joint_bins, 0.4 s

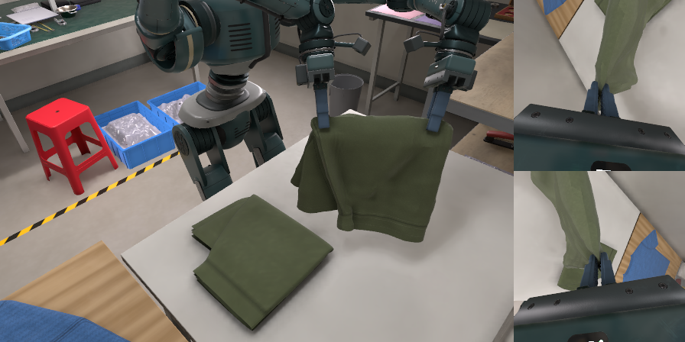R joints 138 20 -128 116 -86 74 40, 458 -143 1113, 45 -33 -83, 55 -63 55, 7. L joints 96 17 -87 61 -70 66 -102, 614 -9 1111, 17 -55 -82, -54 64 -55, 7. Torso joints 439. Base. Camera 850 -671 1525, -58 51 -63, 69 72 -4

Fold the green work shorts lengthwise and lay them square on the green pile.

122 108 125 110 132 141 145 16 120 102 142 73 141 139 72 15 128 128 128 128
